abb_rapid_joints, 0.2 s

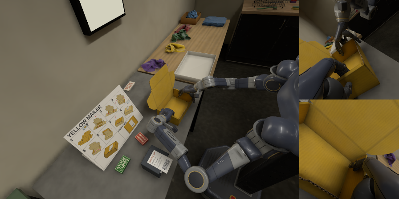R joints 21 53 -65 102 19 -98 49, 512 -65 52, 3 -8 -100, 100 3 3, 96, tips 15 -11 123, 24 105 124, 6 106 125, -10 40 66, -21 39 60. L joints 52 67 -77 71 118 -74 -74, 519 164 53, 5 -33 -94, -10 94 -34, 1, tips 14 -49 116, 23 -64 124, 6 -65 125, -10 -43 56, -22 -42 51. Torso joints 477. Base. Camera 250 651 834, 46 -52 -72, -80 -59 -8
T_ROB_R: MoveAbsJ [20.9,53.1,-65.3,101.5,18.6,-97.9,49.5], vmax, fine, tool0;
T_ROB_R: g_MoveTo 96.0;
T_ROB_R: Set_thumb [15.0,-10.7,123.0];
T_ROB_R: Set_index [23.7,105.4,124.4];
T_ROB_R: Set_middle [6.1,106.5,125.3];
T_ROB_R: Set_ring [-9.9,40.3,66.4];
T_ROB_R: Set_little [-21.5,39.2,59.5];
T_ROB_L: MoveAbsJ [52.0,67.1,-76.7,71.4,117.5,-74.2,-74.1], vmax, fine, tool0;
T_ROB_L: g_MoveTo 0.9;
T_ROB_L: Set_thumb [14.5,-48.9,115.8];
T_ROB_L: Set_index [23.3,-64.3,124.3];
T_ROB_L: Set_middle [5.9,-65.2,124.7];
T_ROB_L: Set_ring [-10.2,-43.2,55.7];
T_ROB_L: Set_little [-22.0,-41.9,50.7];
Set_torso [477.4];
Set_base [0.0,0.0,0.0];

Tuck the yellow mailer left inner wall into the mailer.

T_ROB_R: MoveAbsJ [21.0,52.2,-65.6,100.5,19.5,-97.0,49.2], vmax, fine, tool0;
T_ROB_R: Set_thumb [15.0,-12.7,123.0];
T_ROB_R: Set_index [23.6,105.6,124.4];
T_ROB_R: Set_middle [5.9,106.1,125.4];
T_ROB_R: Set_ring [-10.4,39.5,65.1];
T_ROB_R: Set_little [-20.8,38.6,59.6];
T_ROB_L: MoveAbsJ [50.5,65.8,-78.3,69.8,115.7,-73.6,-75.0], vmax, fine, tool0;
T_ROB_L: g_MoveTo 0.0;
T_ROB_L: Set_thumb [19.0,-63.1,110.1];
T_ROB_L: Set_index [20.8,-48.3,119.0];
T_ROB_L: Set_middle [5.1,-47.2,117.2];
T_ROB_L: Set_ring [-10.7,-42.8,55.2];
T_ROB_L: Set_little [-21.6,-41.9,50.7];
Set_torso [475.3];
Set_base [0.0,-0.1,0.0];
